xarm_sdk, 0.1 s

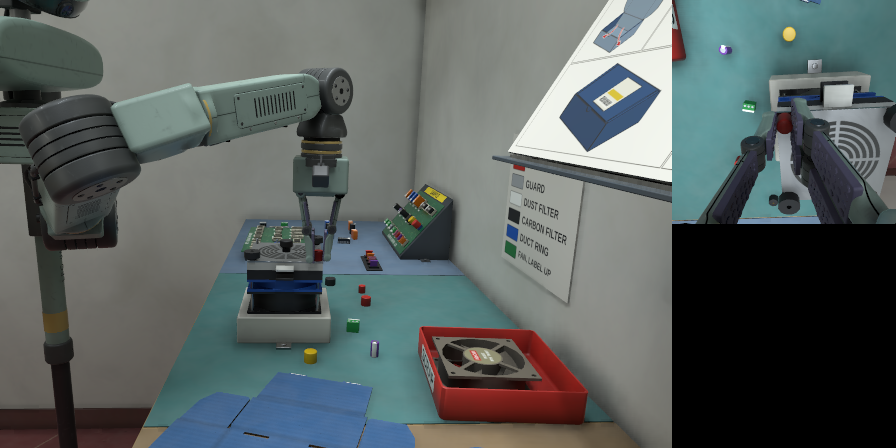R 622 -71 152, 0 0 -100, -100 5 0, 13. Base. Camera 592 -880 366, 7 98 -21, 100 -6 3
arm.set_servo_cartesian([621.8, -71.5, 152.2, 180.0, -0.1, -92.6])
arm.set_gripper_position(91)
base.move(0.0, 0.0, 0.0)

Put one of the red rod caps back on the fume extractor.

arm.set_servo_cartesian([621.8, -71.5, 155.2, 180.0, -0.1, -92.6])
arm.set_gripper_position(52)
base.move(0.1, 0.0, 0.0)
